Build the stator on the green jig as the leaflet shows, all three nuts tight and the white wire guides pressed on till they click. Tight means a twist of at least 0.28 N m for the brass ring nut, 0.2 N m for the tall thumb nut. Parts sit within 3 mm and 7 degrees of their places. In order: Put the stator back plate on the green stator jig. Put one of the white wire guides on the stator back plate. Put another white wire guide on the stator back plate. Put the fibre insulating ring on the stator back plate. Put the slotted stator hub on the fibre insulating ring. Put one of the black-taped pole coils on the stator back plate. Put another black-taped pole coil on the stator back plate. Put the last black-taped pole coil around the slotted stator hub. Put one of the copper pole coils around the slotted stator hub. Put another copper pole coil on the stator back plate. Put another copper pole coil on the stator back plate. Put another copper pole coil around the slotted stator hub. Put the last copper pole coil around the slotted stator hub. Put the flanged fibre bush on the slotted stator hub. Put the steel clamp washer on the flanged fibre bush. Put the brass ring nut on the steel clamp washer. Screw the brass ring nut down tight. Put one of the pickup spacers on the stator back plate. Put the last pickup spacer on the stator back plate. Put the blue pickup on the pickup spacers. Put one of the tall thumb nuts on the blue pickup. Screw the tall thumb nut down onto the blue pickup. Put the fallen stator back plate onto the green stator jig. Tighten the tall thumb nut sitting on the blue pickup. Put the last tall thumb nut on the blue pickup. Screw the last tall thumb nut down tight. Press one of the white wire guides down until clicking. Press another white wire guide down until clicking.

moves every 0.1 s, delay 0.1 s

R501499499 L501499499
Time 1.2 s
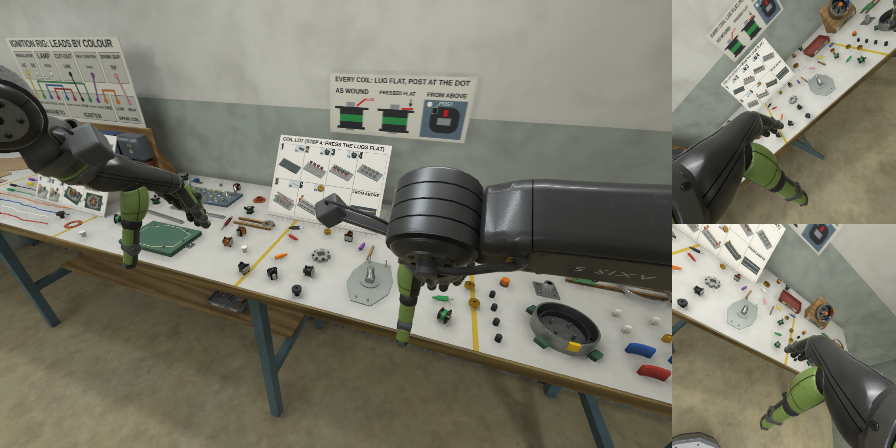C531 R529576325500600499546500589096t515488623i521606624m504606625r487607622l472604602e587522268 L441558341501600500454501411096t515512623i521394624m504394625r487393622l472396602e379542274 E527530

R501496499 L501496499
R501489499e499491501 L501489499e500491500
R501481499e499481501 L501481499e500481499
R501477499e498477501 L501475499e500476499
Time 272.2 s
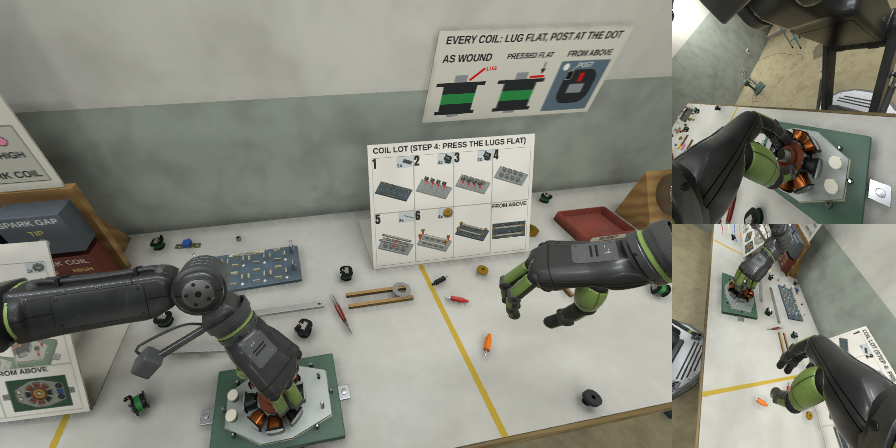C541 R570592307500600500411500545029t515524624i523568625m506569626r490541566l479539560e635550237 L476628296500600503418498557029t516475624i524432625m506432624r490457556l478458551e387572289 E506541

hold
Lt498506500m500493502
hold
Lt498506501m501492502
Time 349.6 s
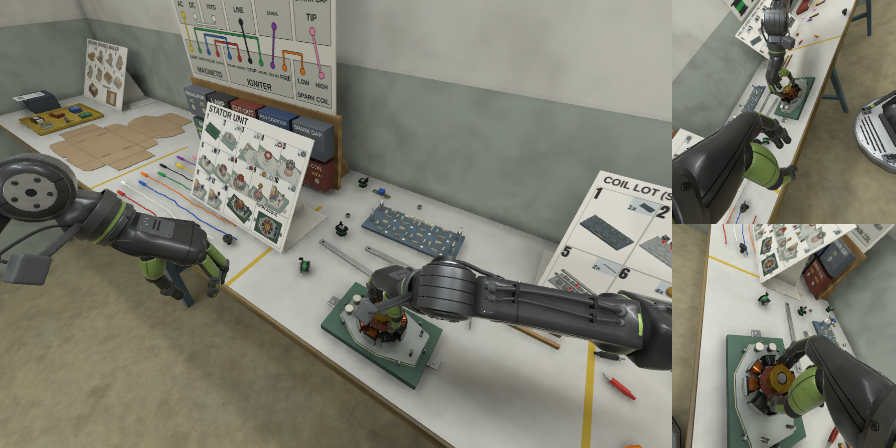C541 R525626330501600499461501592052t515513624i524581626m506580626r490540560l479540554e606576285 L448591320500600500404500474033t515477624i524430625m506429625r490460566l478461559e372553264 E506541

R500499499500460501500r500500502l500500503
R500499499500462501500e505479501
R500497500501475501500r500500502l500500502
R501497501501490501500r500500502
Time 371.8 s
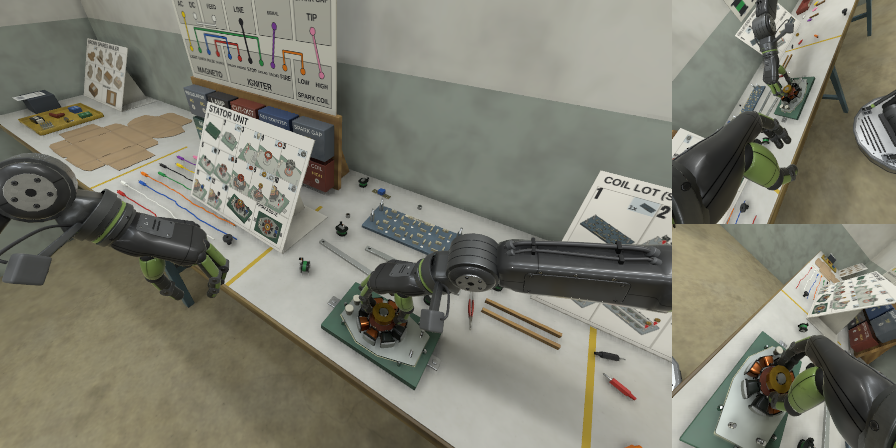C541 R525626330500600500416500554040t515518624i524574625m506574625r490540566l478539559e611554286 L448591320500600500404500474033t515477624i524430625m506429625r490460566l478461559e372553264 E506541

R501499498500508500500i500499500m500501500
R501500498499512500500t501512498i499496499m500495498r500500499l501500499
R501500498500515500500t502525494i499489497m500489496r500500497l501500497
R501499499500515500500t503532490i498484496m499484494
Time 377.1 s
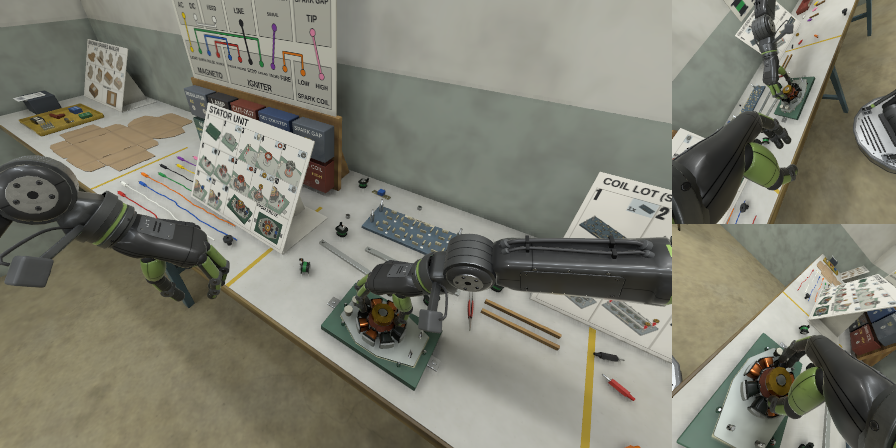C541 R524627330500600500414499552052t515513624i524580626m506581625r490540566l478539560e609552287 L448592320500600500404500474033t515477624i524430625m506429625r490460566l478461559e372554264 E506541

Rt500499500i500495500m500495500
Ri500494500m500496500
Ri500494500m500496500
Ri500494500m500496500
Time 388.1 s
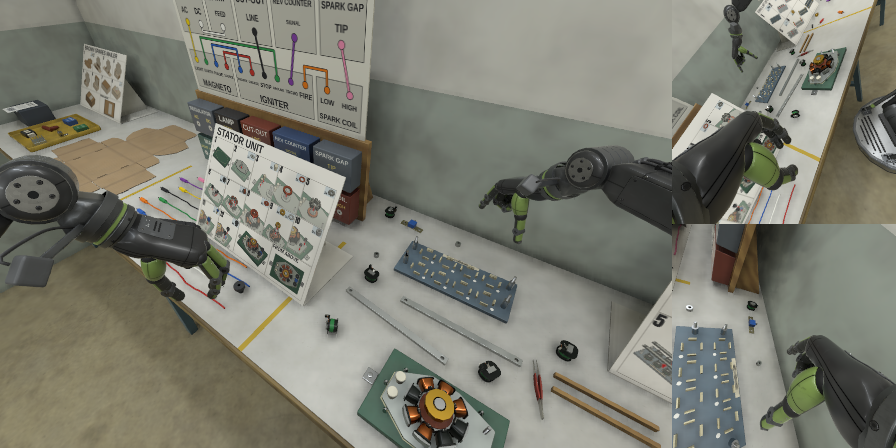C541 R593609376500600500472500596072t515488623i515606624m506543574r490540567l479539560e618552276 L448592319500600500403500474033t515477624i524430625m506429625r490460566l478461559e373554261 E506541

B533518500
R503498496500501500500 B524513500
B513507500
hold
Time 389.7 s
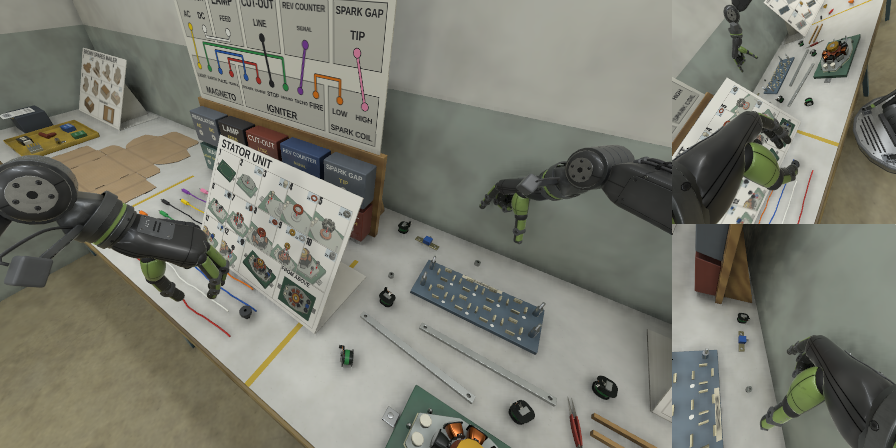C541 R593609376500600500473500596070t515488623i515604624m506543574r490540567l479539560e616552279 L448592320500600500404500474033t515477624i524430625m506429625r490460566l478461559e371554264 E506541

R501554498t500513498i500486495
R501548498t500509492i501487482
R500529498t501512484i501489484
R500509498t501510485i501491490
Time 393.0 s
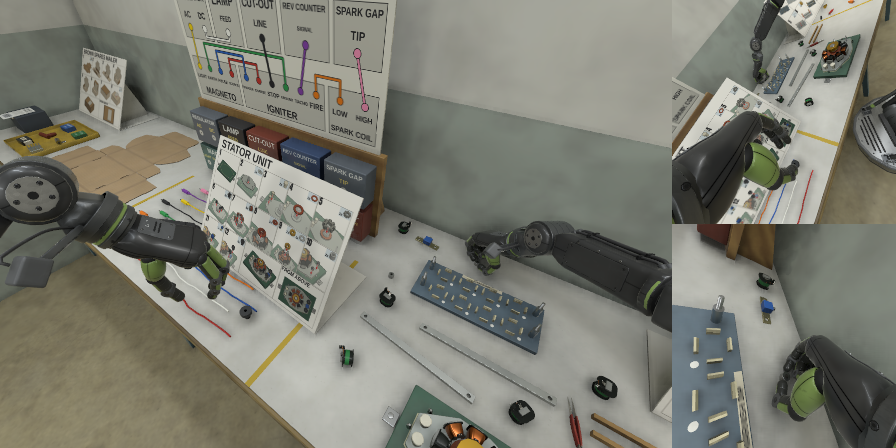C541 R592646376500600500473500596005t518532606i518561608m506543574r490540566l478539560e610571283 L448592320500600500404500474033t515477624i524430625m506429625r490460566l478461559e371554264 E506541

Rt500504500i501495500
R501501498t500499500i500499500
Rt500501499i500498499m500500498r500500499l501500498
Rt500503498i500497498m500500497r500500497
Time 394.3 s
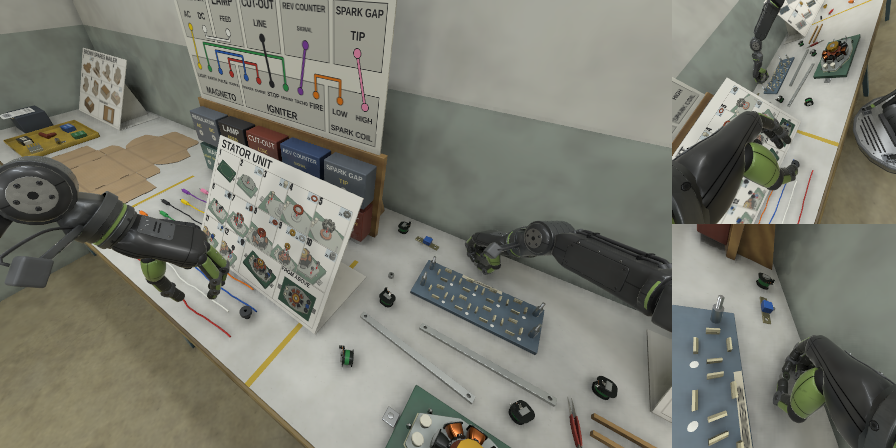C541 R592646376500600500473500596002t518534606i519558607m506543566r490540559l479539554e610571283 L448592320500600500404500474033t515477624i524430625m506429625r490460566l478461559e371554264 E506541

R500475499
R500464499e508479497
R500455498r499501499l500501499e509475496
R499450497500498500500e509476494
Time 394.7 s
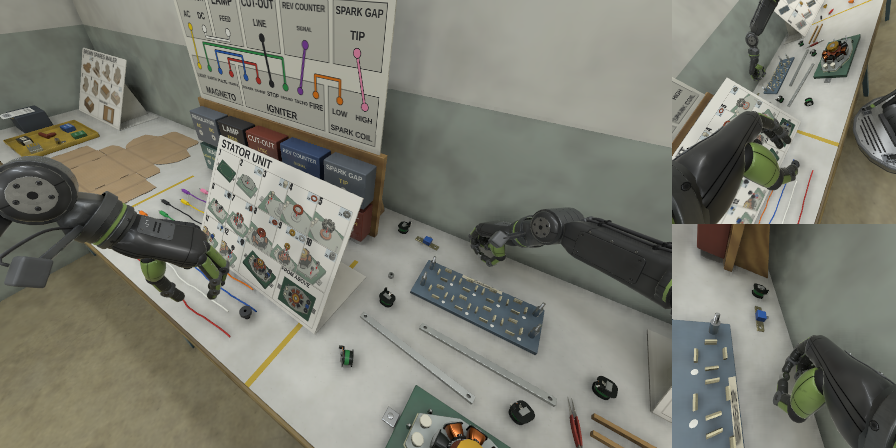C541 R592636376500600500473500596002t518534606i518558608m506544565r490541558l478540553e613565282 L448592320500600500404500474033t515477624i524430625m506429625r490460566l478461559e371554264 E506541

R498449496500496500500e507478495
R493455488499494500500
R486461478500493500500
R480475467500493500500
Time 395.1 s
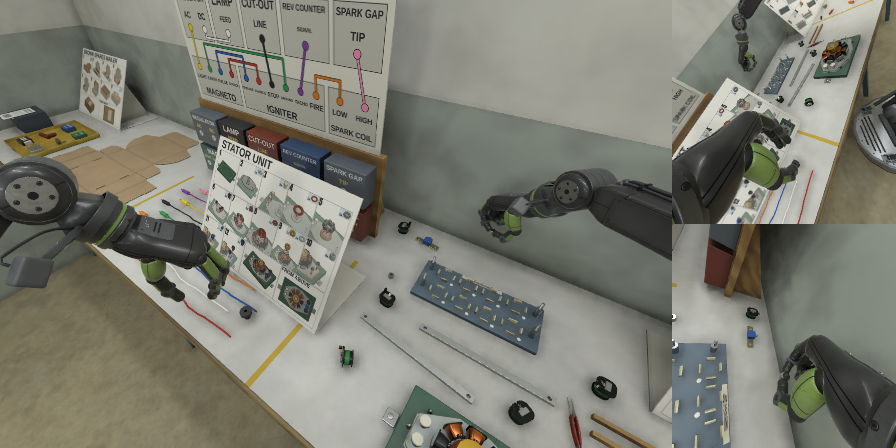C541 R590616374500600500468500595002t518534606i518558608m506544565r490542557l478541552e617556278 L448592320500600500404500474033t515477624i524430625m506429625r490460566l478461559e371554264 E506541

R476486461500493501500
R474495458499492501500
R474499458499492500500e511496480
R473499458500492500500e511495480
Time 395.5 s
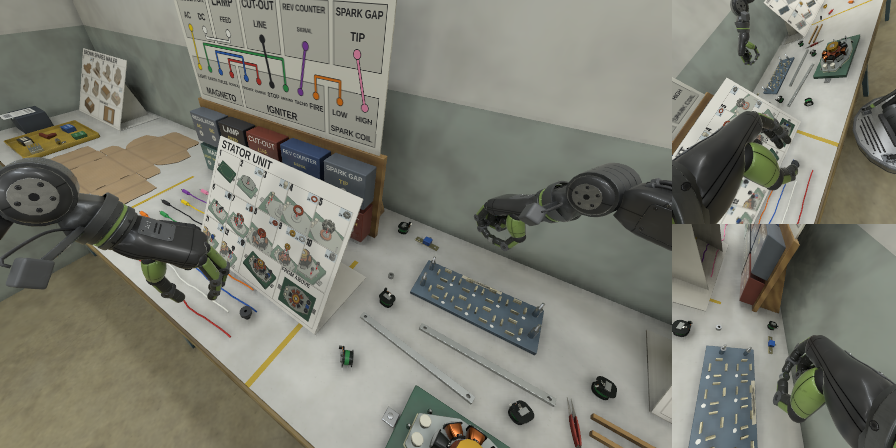C541 R580609358500600500457500590002t518534606i518558608m506544565r490542557l478541552e624553268 L448592320500600500404500474033t515477624i524430625m506429625r490460566l478461559e371554264 E506541

R473499458500492501500
R473500457499492501500
R474501457499492500500
R473500458499492500500
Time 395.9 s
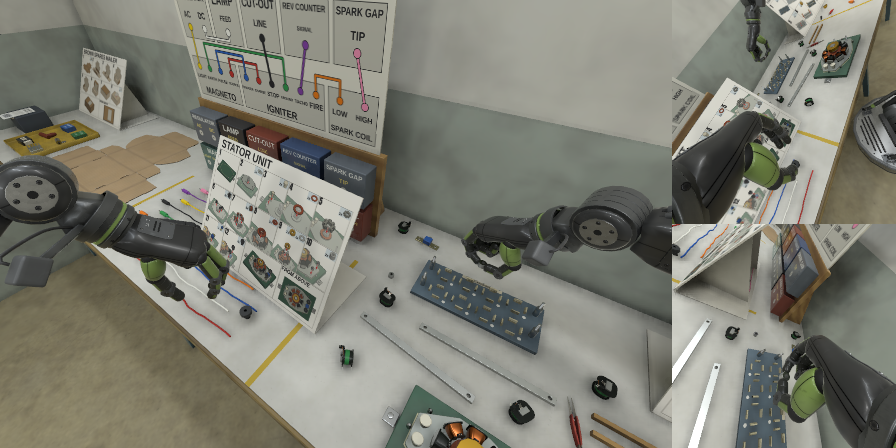C541 R568608340500600500447500585002t518534606i518558608m506544565r490542557l478541552e629551260 L448592320500600500404500474033t515477624i524430625m506429625r490460566l478461559e371554264 E506541

R473499458499492500500
R476499462500493500500
R481500469500495500500e502499494
R488500480499497501500e501498497
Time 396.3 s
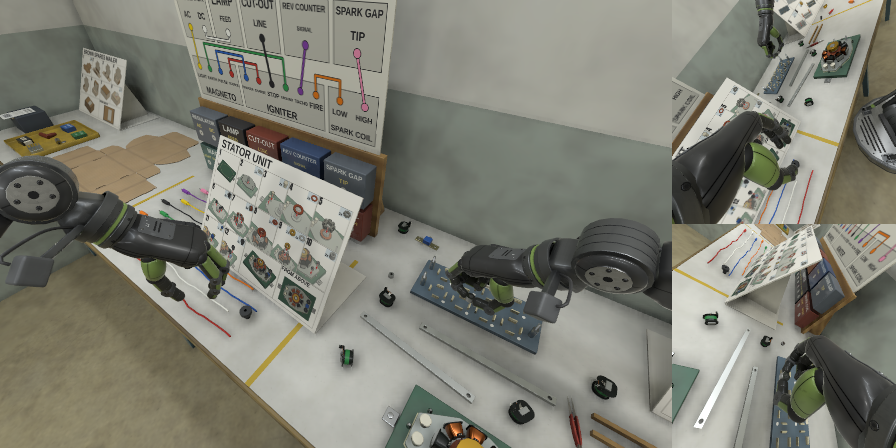C541 R557608322500600500437500578002t518534606i518558608m506544565r490542557l478541552e631552255 L448592320500600500404500474033t515477624i524430625m506429625r490460566l478461559e371554264 E506541

R495499491499498501500e500499499
Re500499500
hold
hold
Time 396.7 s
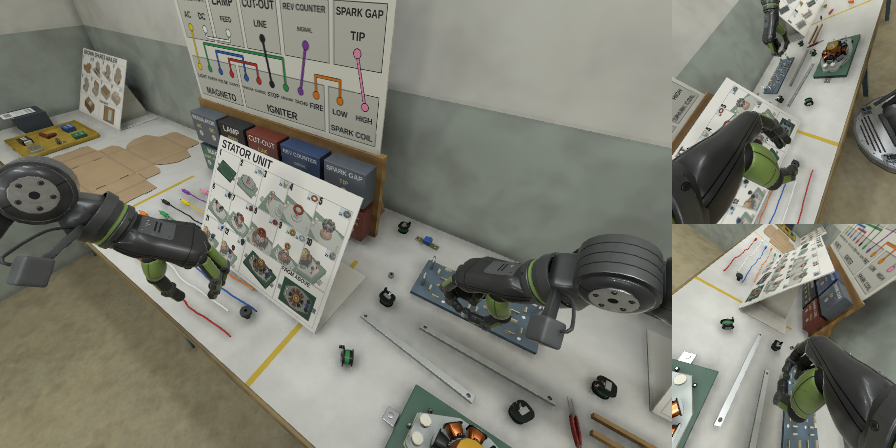C541 R554608317500600500435500576002t518534606i518558608m506544565r490542557l478541552e631552254 L448592320500600500404500474033t515477624i524430625m506429625r490460566l478461559e371554265 E506541

B495500494
B483501480
R500498497501500500500 B468503463
B456504449
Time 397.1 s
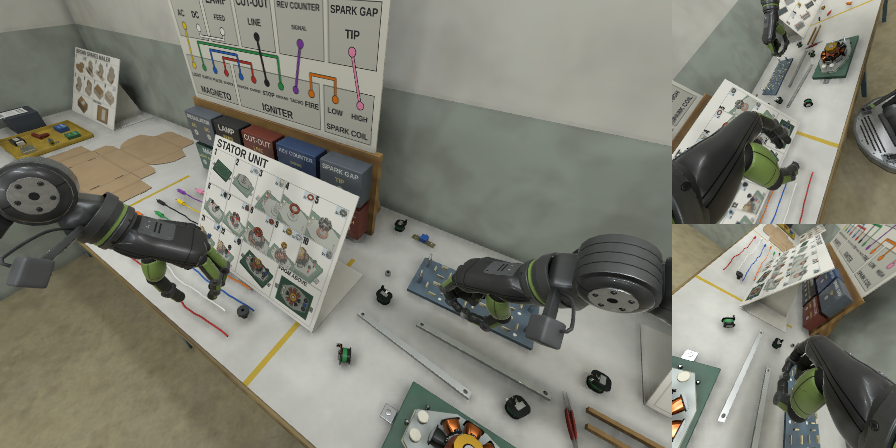C542 R554609316500600499435501576002t518534606i518558608m506544565r490542557l478541552e631551251 L448593319500600499404499474033t515477624i524430625m506429625r490460566l478461559e371553262 E506541

B450505441
B450505441
B455504448
B466503460
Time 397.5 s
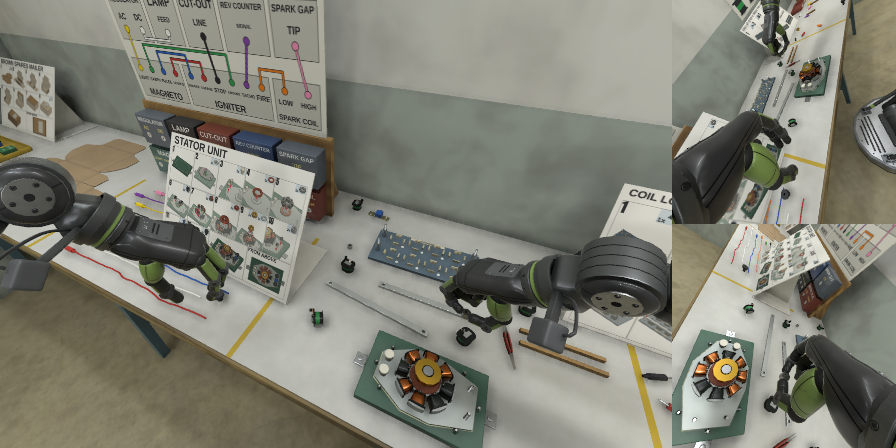C541 R554608317500600501435499576002t518534606i518558608m506544565r490542557l478541552e631552255 L447592320500600501404500474033t515477624i524430625m506429625r490460566l478461559e371554265 E506541

B482502477
hold
hold
hold
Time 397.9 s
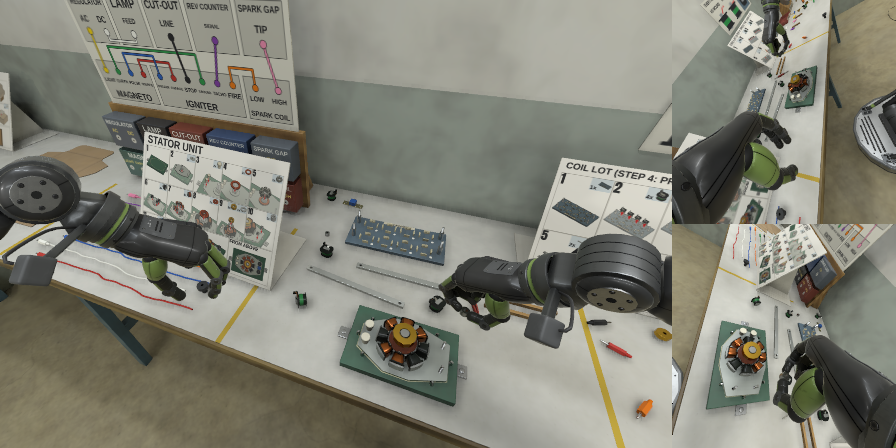C541 R554608318500600501435499576002t518534606i518558608m506544565r490542557l478541552e631552256 L448592321500600500404500474033t515477624i524430625m506429625r490460566l478461559e372554267 E506541

hold
hold
hold
hold
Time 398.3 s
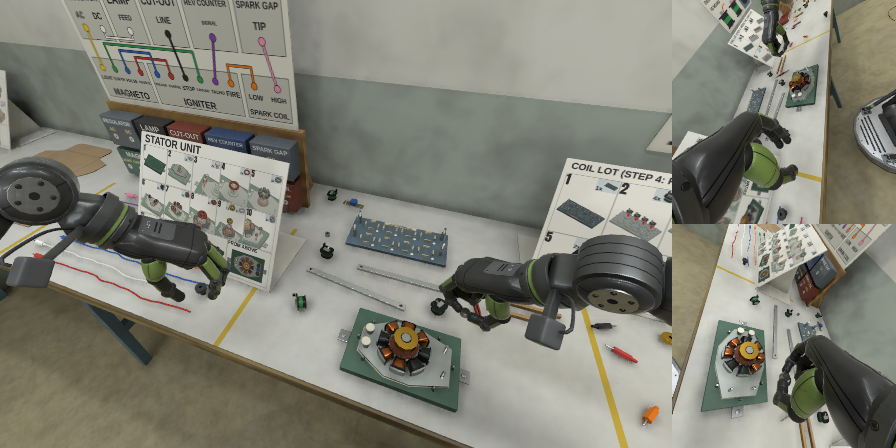C541 R554609317500600500435500576002t518534606i518558608m506544565r490542557l478541552e631552253 L448592320500600500404500474033t515477624i524430625m506429625r490460566l478461559e371554264 E506541

hold
R501512501
R503525501 L500499499
R502537500
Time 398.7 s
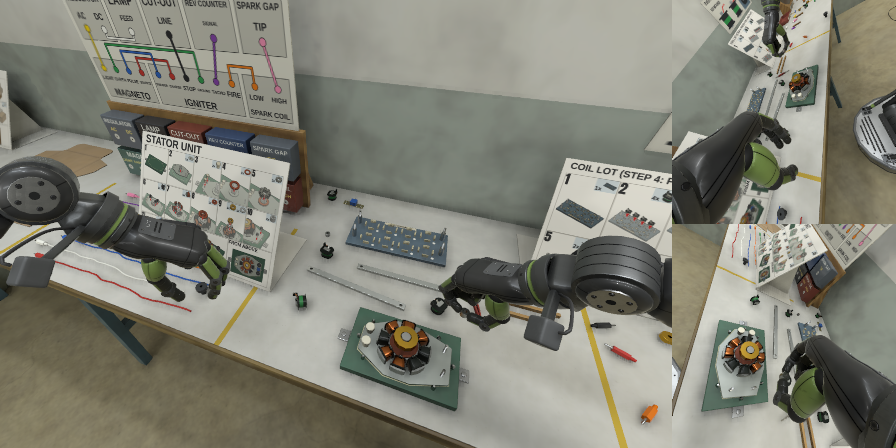C541 R554611317500600500435500576002t518534606i518558608m506544565r490542557l478541552e631552254 L448592320500600500404500474033t515477624i524430625m506429625r490460566l478461559e371554264 E506541

R501544499
R500541499
R500531499
R500516499
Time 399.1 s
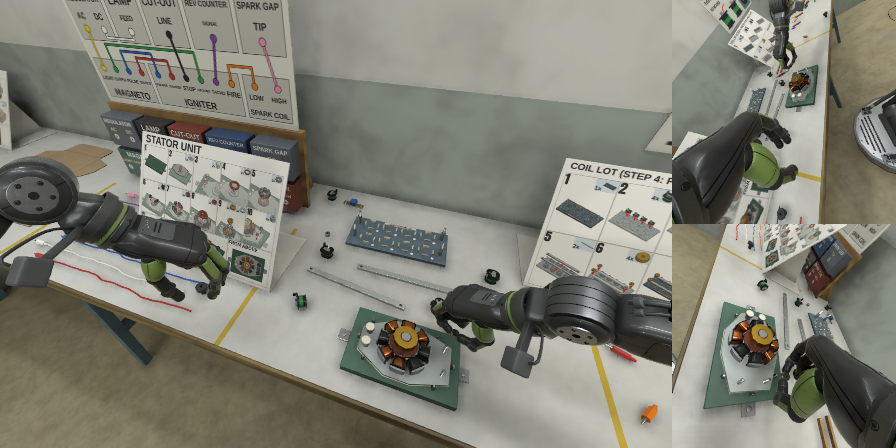C541 R554628318500600500435500576002t518534606i518558608m506544565r490542557l478541552e630559256 L448592320500600500404500474033t515477624i524430625m506429625r490460566l478461559e371554264 E506541

R500504499t501503499i501496497
hold
hold
R499501498501500500500
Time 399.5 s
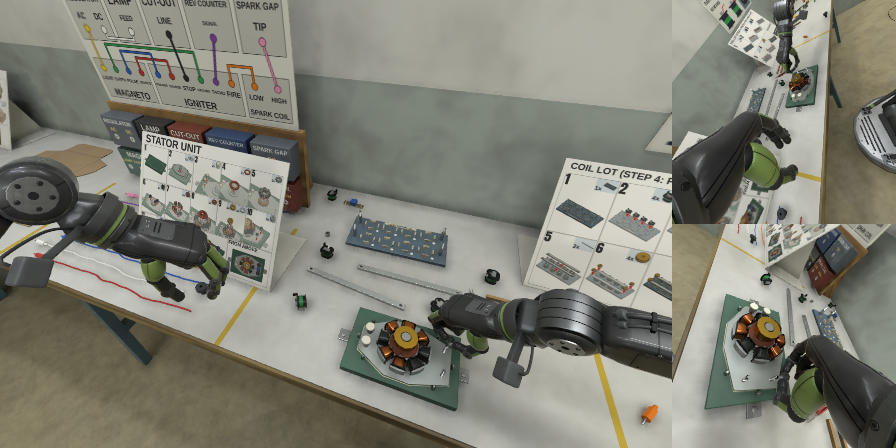C541 R554633317500600500435500576002t518534606i519558607m506544565r490542557l478541552e630561257 L448592320500600500404500474033t515477624i524430625m506429625r490460566l478461559e371554264 E506541

R497502497503500500500
R497502497
R499502498
R500502499
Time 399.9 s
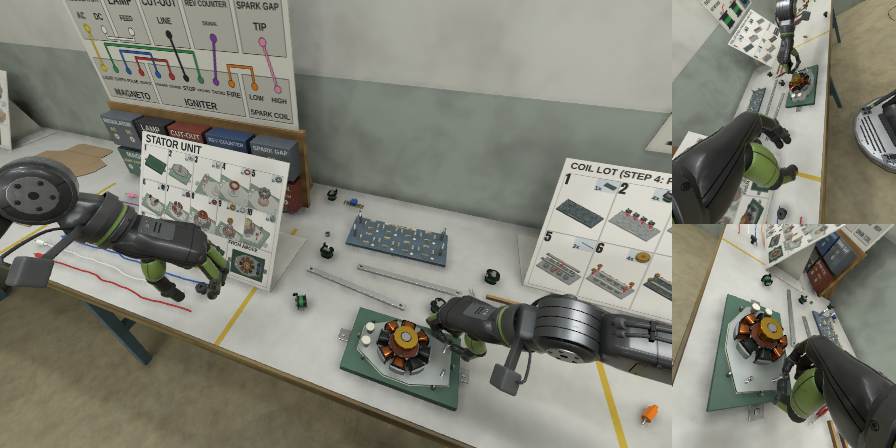C541 R553634317500600503435498576002t518534606i519558607m506544565r490542557l478541552e629562256 L448592320500600500404500474033t515477624i524430625m506429625r490460566l478461559e371554264 E506541

R501502499
R501503499
R500504499
R500503499
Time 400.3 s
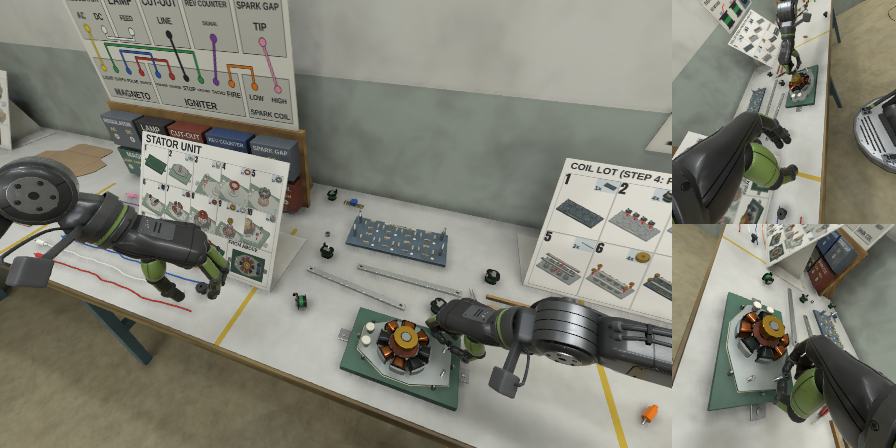C541 R554635317500600503435498576002t518534606i519557607m506544565r490542557l478541552e629563257 L448592320500600500404500474033t515477624i524430625m506429625r490460566l478461559e371554264 E506541

hold
hold
hold
hold
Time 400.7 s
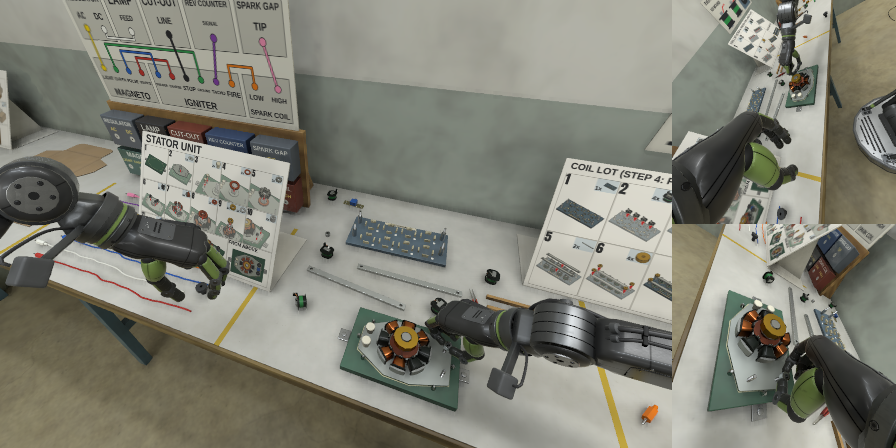C541 R553636317500600503435498576002t518534606i519558607m506544565r490542557l478541552e629563257 L448592320500600500404500474033t515477624i524430625m506429625r490460566l478461559e371554264 E506541

hold
R500503499
R500507499e499500503
R500509499
R500508499
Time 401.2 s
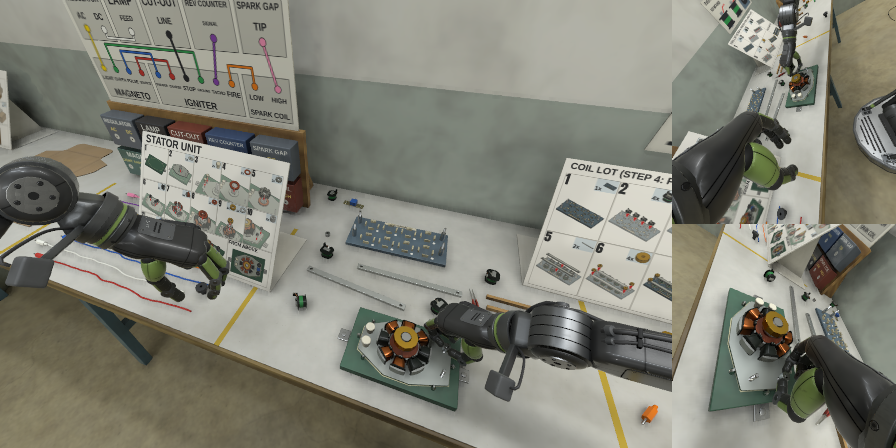C541 R553639317500600503435498576002t518534606i519558607m506544565r490542557l478541552e629563257 L448592320500600500404500474033t515477624i524430625m506429625r490460566l478461559e371554264 E506541

R501506499
R501503499
hold
Ri500497499
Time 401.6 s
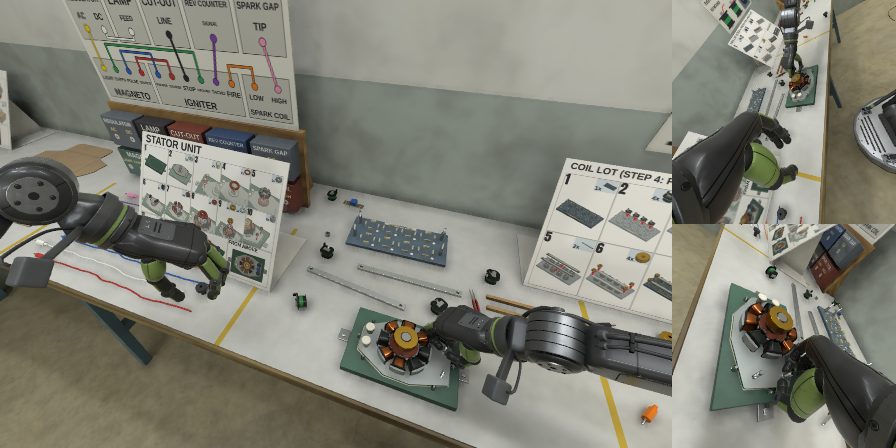C541 R553641317500600503435498576002t518534606i519558607m506544565r490542557l478541552e629565258 L448592320500600500404500474033t515477624i524430625m506429625r490460566l478461559e371554264 E506541

Rt500501500i500499500
Rt500499500i500501500
Rt500496502i500503500
Rt500494501i500505499
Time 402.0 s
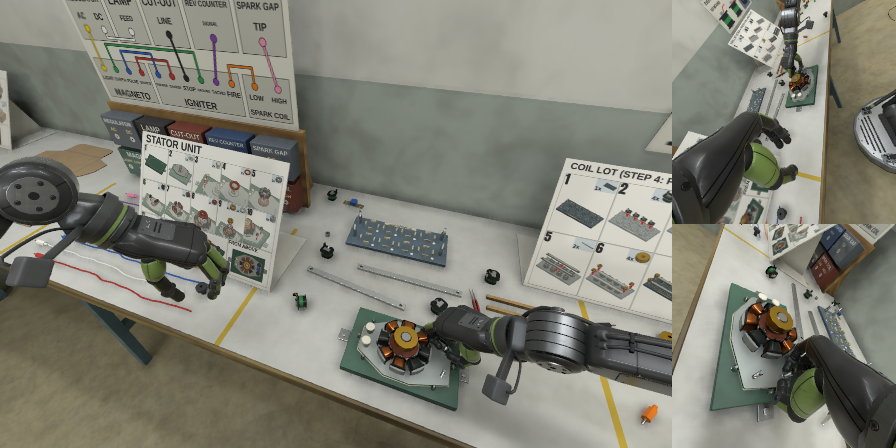C541 R554641317500600502435498576004t518533606i518559608m506544565r490542557l478541552e629565258 L448592320500600500404500474033t515477624i524430625m506429625r490460566l478461559e371554264 E506541

Rt499489500i499511499m500499504r500499504l501498502
Ri499509500m500500506l501498503
Rt499491500i499505501m500500506l500499502
Rt499499500i499502501m500500505r500500502l500500502
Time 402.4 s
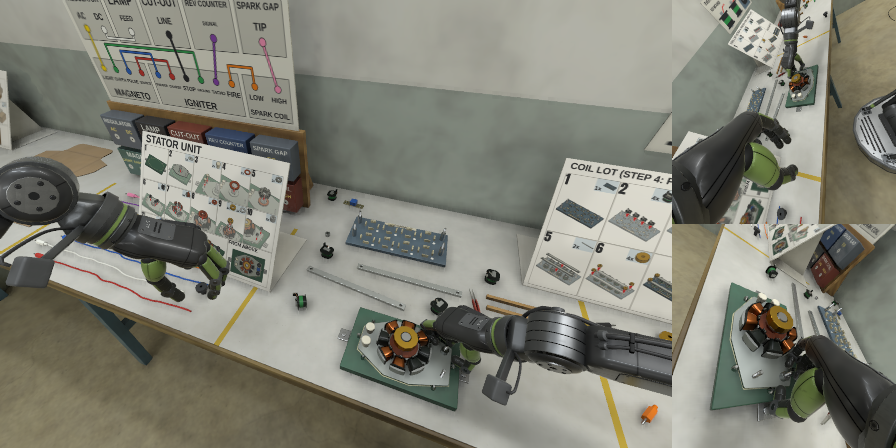C541 R554641317500600502435498576019t517523606i518569607m506544570r490541561l479539555e629565258 L448592320500600500404500474033t515477624i524430625m506429625r490460566l478461559e371554264 E506541

Rt500502500r500500502
Rm500500502r500500502l500500502
R500499499t500502500r500500502
Rr500500502l501500502
Rr500500502l501500502
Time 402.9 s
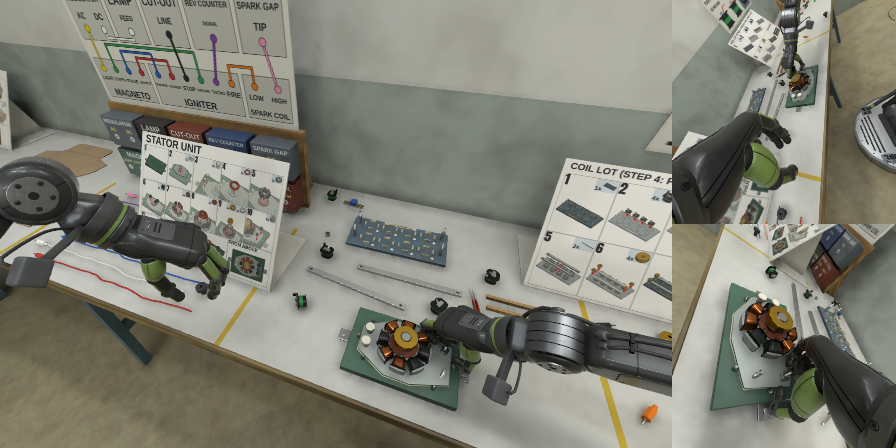C541 R554641317500600503435498576018t517524606i517570608m506544574r490541564l478539558e629565258 L448592320500600500404500474033t515477624i524430625m506429625r490460566l478461559e371554264 E506541

hold
R500498499r500499501l500500501
R500493499
R500487499i500499500
R500479499
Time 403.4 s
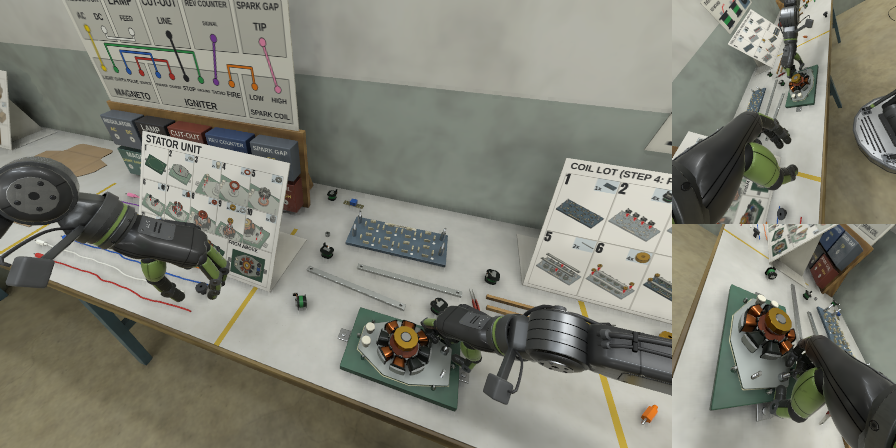C541 R554639317500600503435498576018t517524606i517570608m506544574r490540566l478539559e629564258 L448592320500600500404500474033t515477624i524430625m506429625r490460566l478461559e371554264 E506541

R500470499
R500460499
R500454501500499500500
R500457511499493500500t500503499i500497499m500500499r500500499l501500499
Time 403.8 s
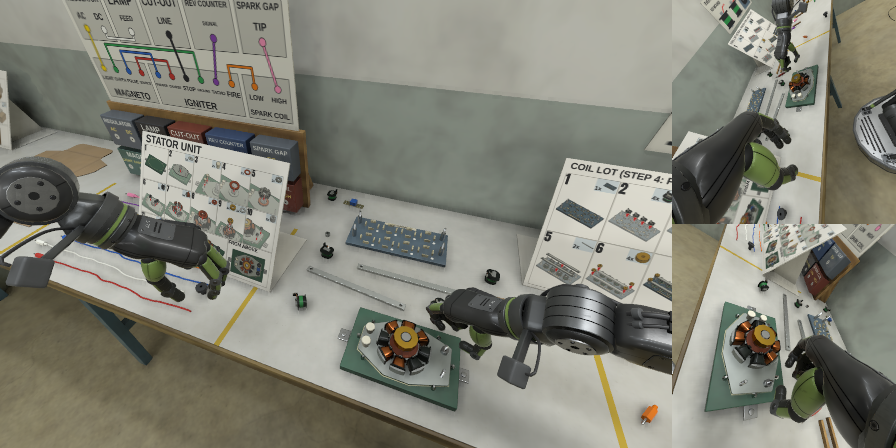C541 R553625317500600503435498576017t517524606i517570608m506544574r490540566l478539559e630559255 L448592320500600500404500474033t515477624i524430625m506429625r490460566l478461559e371554264 E506541

R500465523499486500500t500501500i500499500m500500501r500500501l501500500
R500476535499483500500t500502499i500498499m500500499r500500499
R500486542499482499500t500499500i500500501m500500501r500500501l500500501
R500492545500482499500t500501500i500498500m500500499r500500499l500500499e481498537
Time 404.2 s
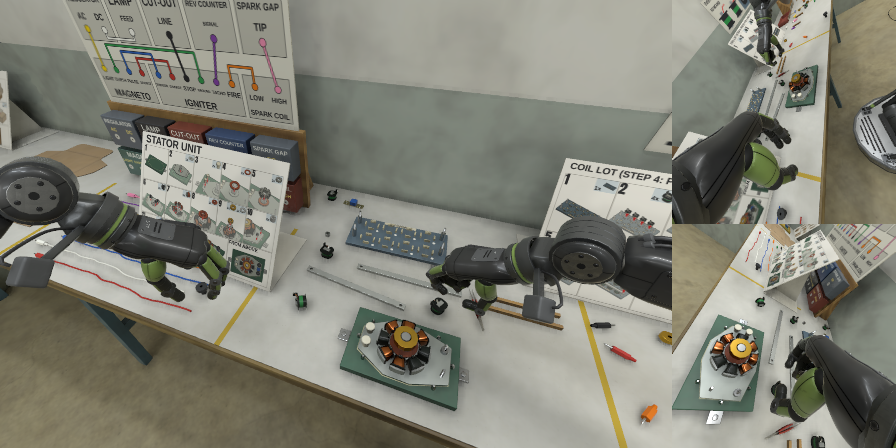C541 R554612329500600501421499561014t517526606i517568607m506544574r490540566l479539559e628553261 L448592320500600500404500474033t515477624i524430625m506429625r490460566l478461559e371554265 E506541

R500495545500482500500t500503500i500496499m500500497r500500497l500500497e478501537
R500495544500483500500t500501501i500501500m500500501r500501500l500500501
R500495543500483499500i500502500m500500502r500500502l500500502
R500496536500485499500t500499500r500500502
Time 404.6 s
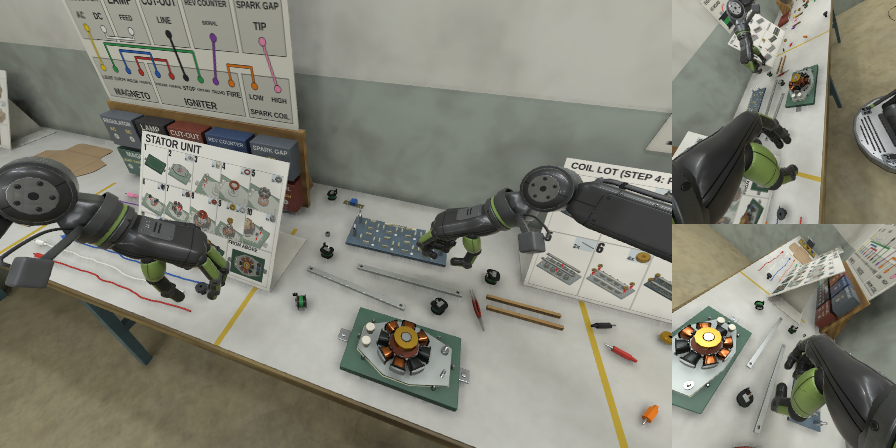C541 R554609349500600500407500537013t517527606i517567607m506543573r490540565l479539559e618554277 L448592320500600500404500474033t515477624i524430625m506429625r490460566l478461559e371554264 E506541

R500497528500489500500
R501498515501494500500
hold
hold
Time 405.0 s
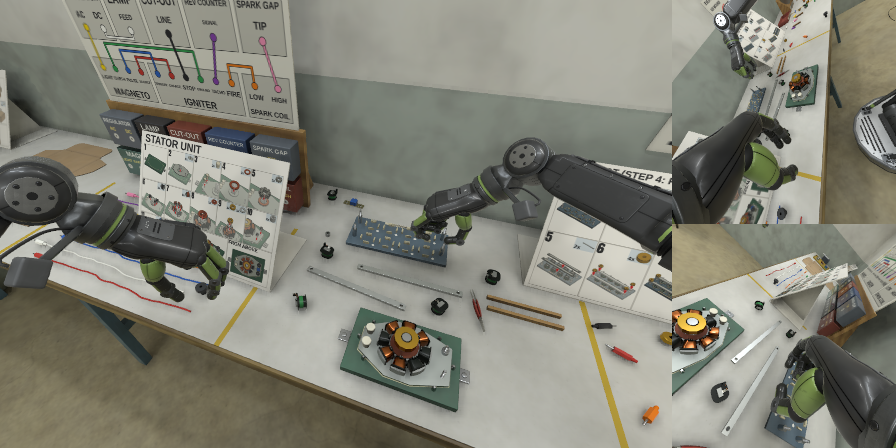C541 R553609359500600500403500523014t517527606i517568607m506544574r490540566l479539560e608556288 L448592319500600500404500474033t515477624i524430625m506429625r490460566l478461559e372554263 E506541

hold
hold
hold
R501500500
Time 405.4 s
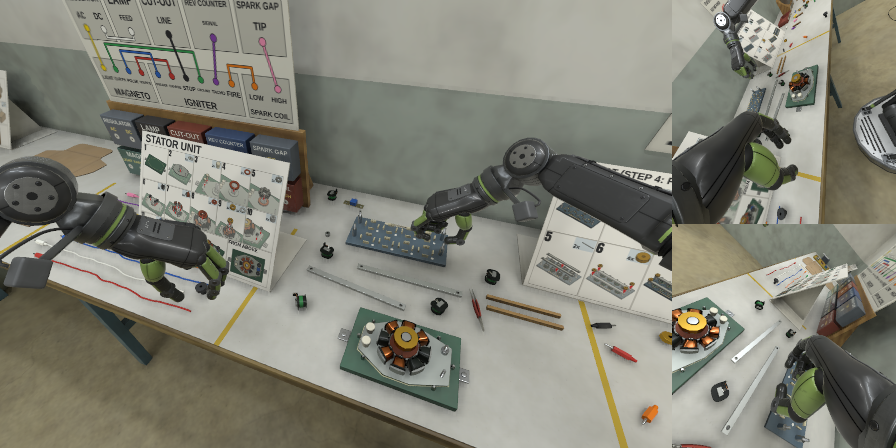C541 R554609359500600500403500523014t517527606i517568607m506544574r490540566l479539560e607556288 L448592320500600500404500474033t515477624i524430625m506429625r490460566l478461559e371554264 E506541

hold
hold
hold
B503502503
B512506513
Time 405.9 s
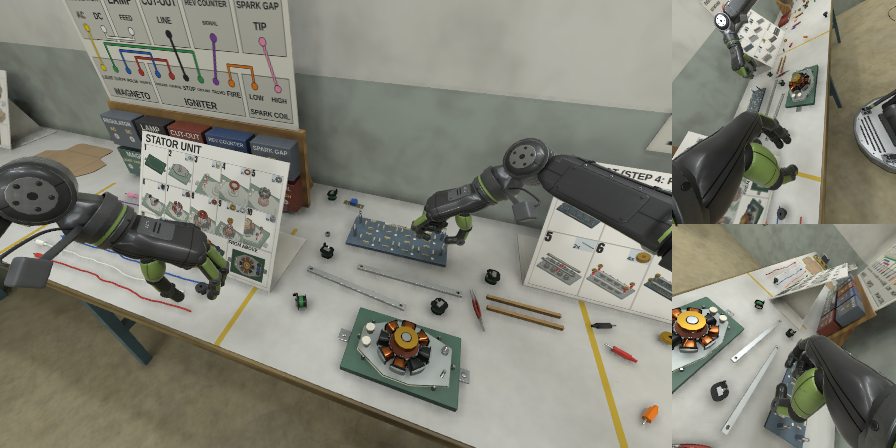C541 R554609360500600500403500523014t517527606i517568607m506544574r490540566l479539560e607556288 L448592319500600500404500474033t515477624i524430625m506429625r490460566l478461559e371554264 E506541

B524513526
B535519537
R497502505499500499500 B543524544
B546526548
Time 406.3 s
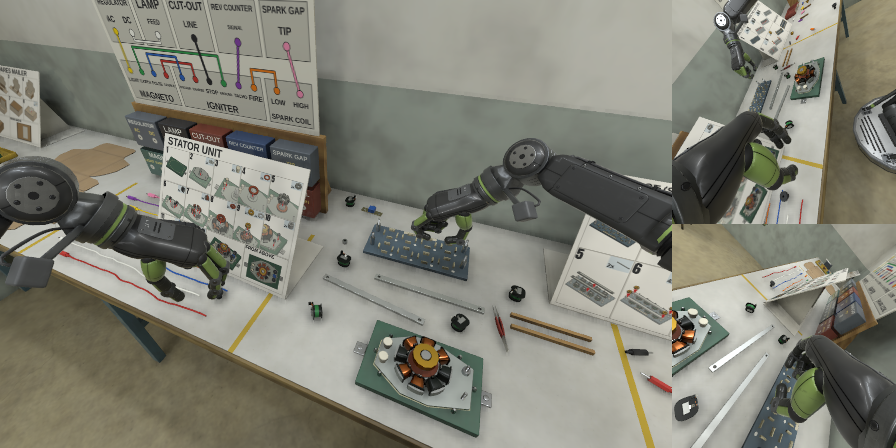C541 R553608361499600501403499524014t517527606i517568607m506544574r490540566l479539560e606556291 L447592320499600501404499474033t515477624i524430625m506429625r490460566l478461559e370554266 E506541

B546526548
B541523544
B533519535
B522512523
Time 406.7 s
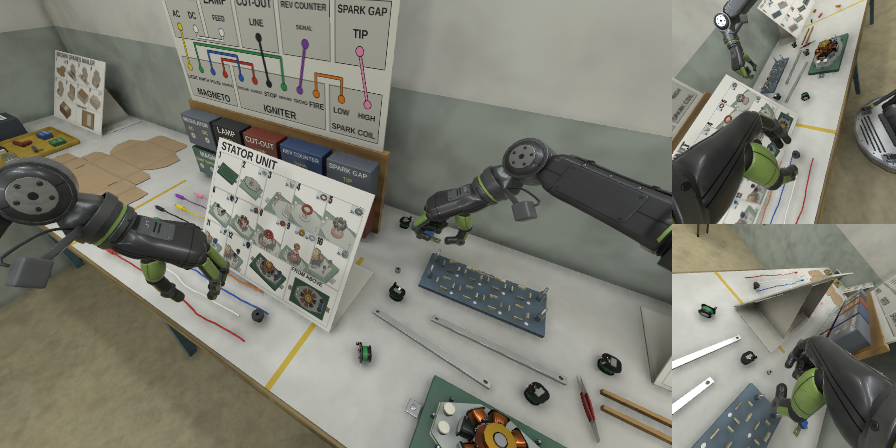C542 R554609359500600499403500523014t517527606i517568607m506544574r490540566l479539560e608556287 L448593319500600499403500474033t515477624i524430625m506429625r490460566l478461559e372553262 E506541

B510505511
hold
R503498496
hold
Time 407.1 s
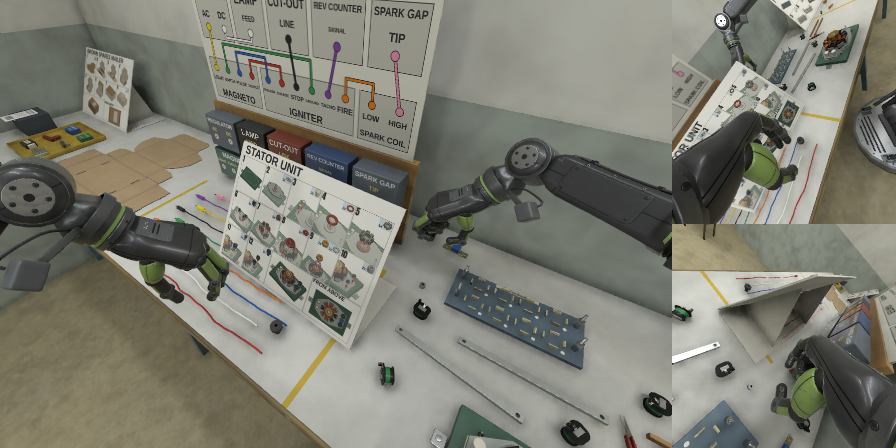C541 R554609358500600500403500524014t517527606i517568607m506544574r490540566l479539560e609556286 L448592318500600500404500474033t515477624i524430625m506429625r490460566l478461559e372553262 E506541

hold
hold
hold
hold
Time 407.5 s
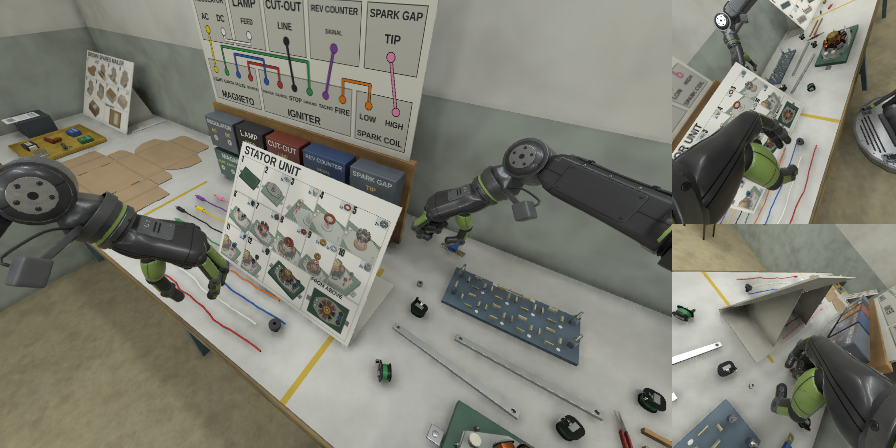C541 R554609360500600500403500524014t517527606i517568607m506544574r490540566l479539560e607556288 L448592320500600500404500474033t515477624i524430625m506429625r490460566l478461559e371554264 E506541

hold
hold
R499522499
R497545499
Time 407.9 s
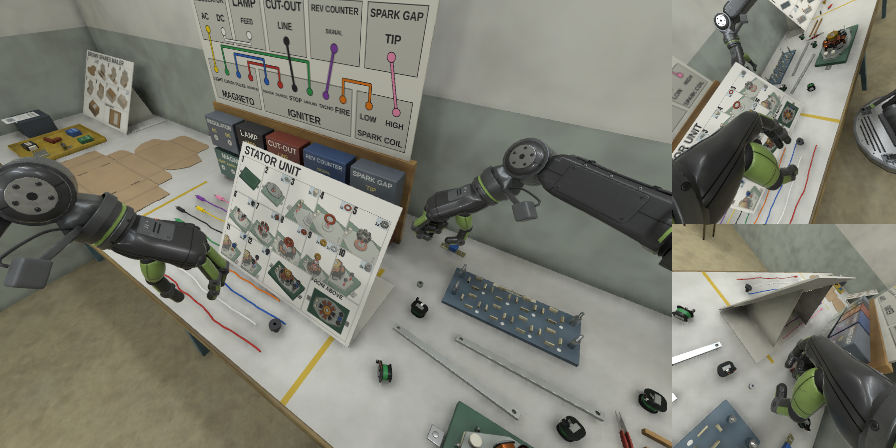C541 R554609359500600500403500524014t517527606i517568607m506544574r490540566l479539560e607556288 L448592319500600500404500474033t515477624i524430625m506429625r490460566l478461559e371554264 E506541

R497554498
R498548498e492523503
R499528498e495513501
R499508498e498504501
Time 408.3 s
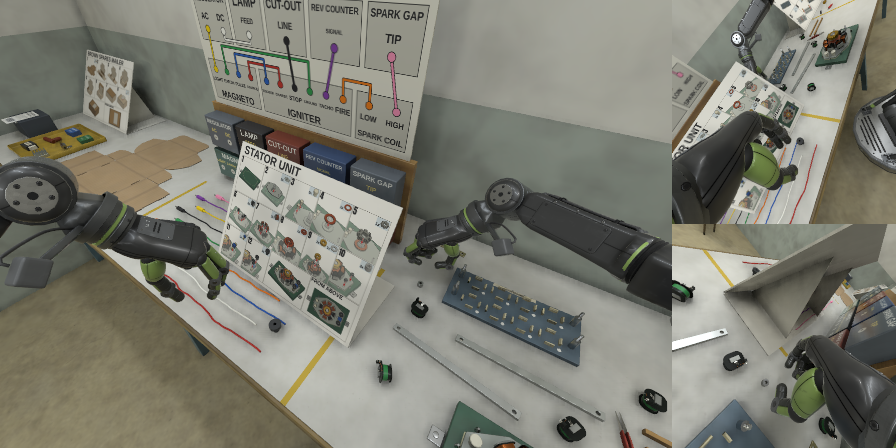C541 R552630359500600499403500523014t517527606i517568607m506544574r490540566l479539560e605567289 L448592319500600500404500474033t515477624i524430625m506429625r490460566l478461559e371554264 E506541

Re499501501
hold
hold
R500513501
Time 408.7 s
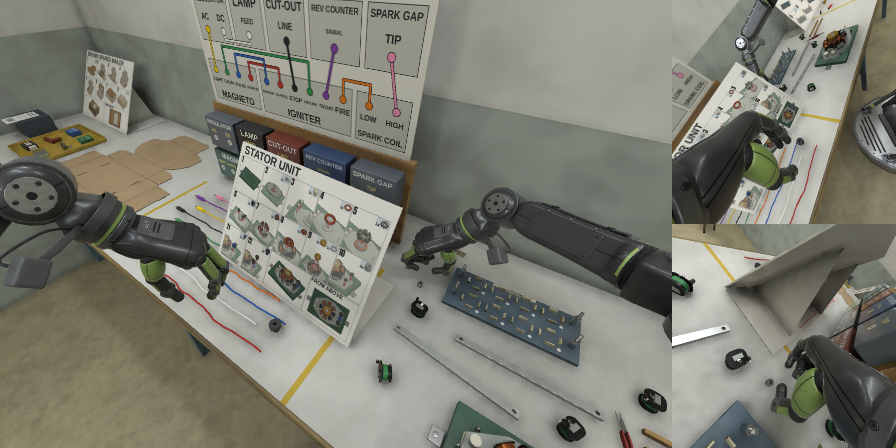C541 R552632359500600500403500523014t517527606i517568607m506544574r490540566l479539560e605568289 L448592319500600500404500474033t515477624i524430625m506429625r490460566l478461559e371554264 E506541

R498524502
R499525501
R500519500
R501515499
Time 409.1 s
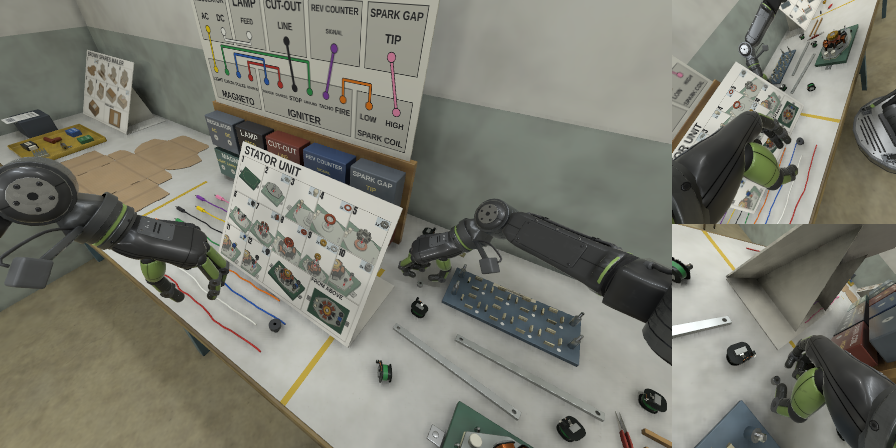C541 R551640360500600500403500523014t517527606i517568607m506544574r490540566l479539560e602572290 L448592319500600500404500474033t515477624i524430625m506429625r490460566l478461559e371554264 E506541

R500511499
R500508499e496502502
R501504499
R501501499
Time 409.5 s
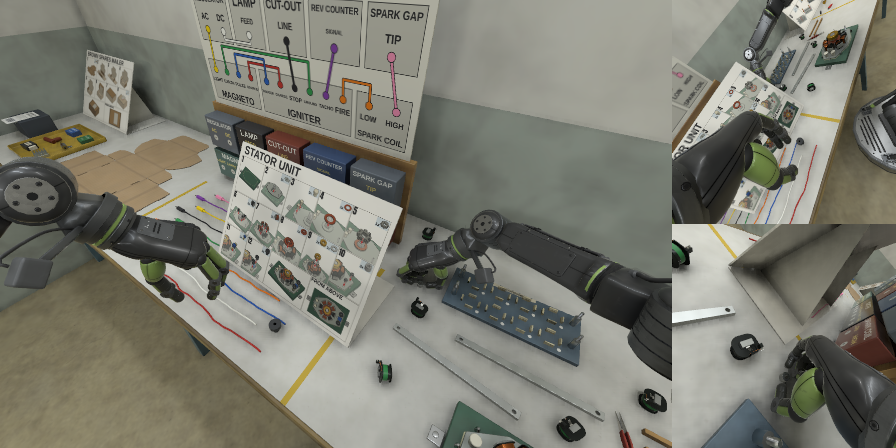C541 R551646360500600500403500523014t517527606i517568607m506544574r490540566l479539560e600575290 L448592319500600500404500474033t515477624i524430625m506429625r490460566l478461559e371554264 E506541

hold
Rt500499501i499500501
hold
Rt500504500i500496501
Rt501505500
Ri501495500
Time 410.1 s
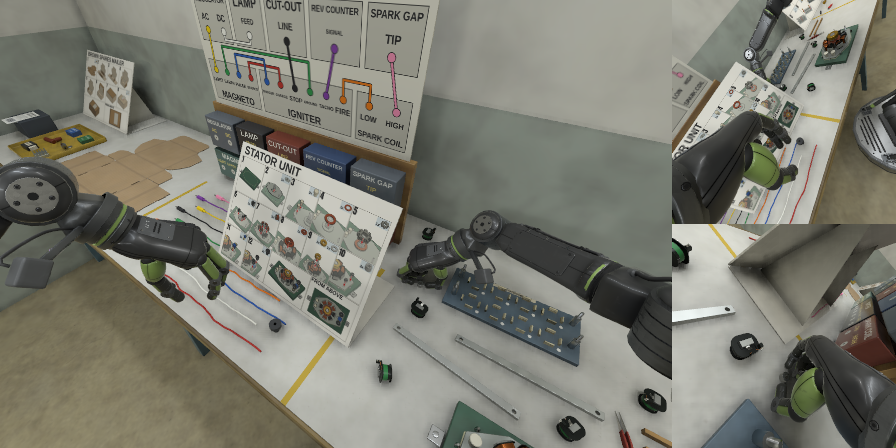C541 R551646360500600500403500523011t517528606i517566607m506544574r490540566l479539560e600575291 L448592320500600500404500474033t515477624i524430625m506429625r490460566l478461559e372554264 E506541

Ri500495500
hold
Rt500501501i501496501
Rt500502501i501496501
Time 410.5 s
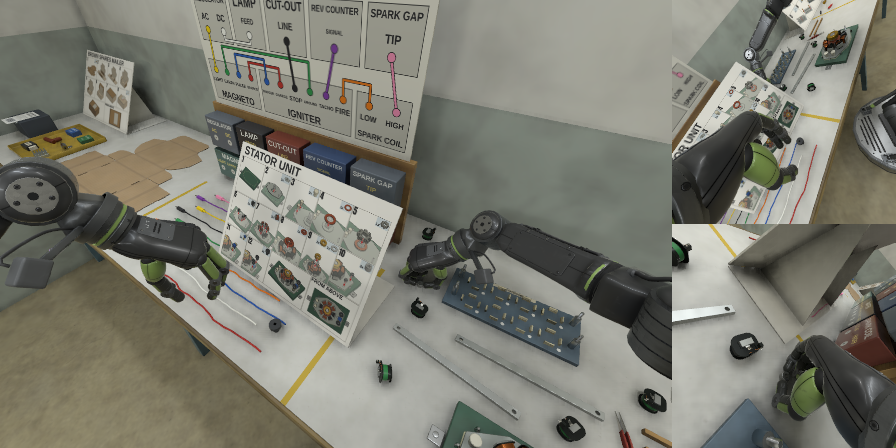C541 R551646360500600500403500523005t518532606i518560607m506544574r490540566l479539560e600575290 L448592320500600500404500474033t515477624i524430625m506429625r490460566l478461559e371554264 E506541

Rt500503500i501496500
Rt500500499i499500500
Rt500501499i500498499m500500499r500500499l500500499
Rt500503498i500497498m500500497r500500497l501500497
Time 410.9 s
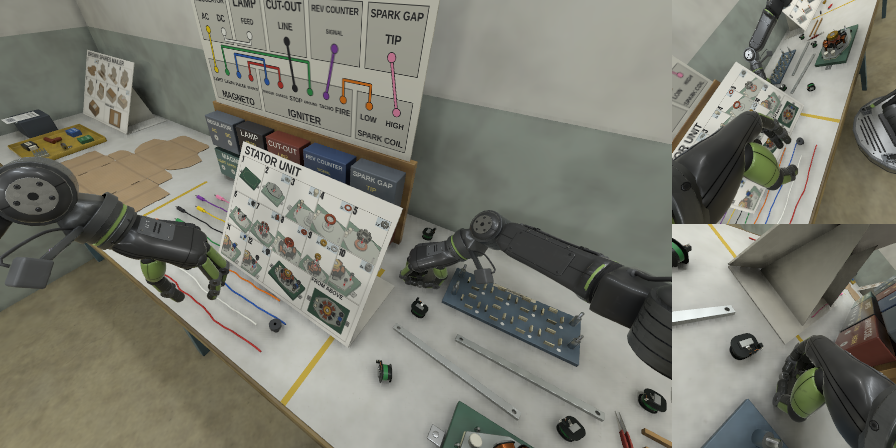C541 R551646360500600500403500523003t517532606i519558607m506544574r490540566l479539560e600575291 L448592320500600500404500474033t515477624i524430625m506429625r490460566l478461559e372554264 E506541

Ri500497499
R501500499i500496499m500500497r500500497l501500497
Rm500500497r500500497
Rm500500497r500500497l500500498
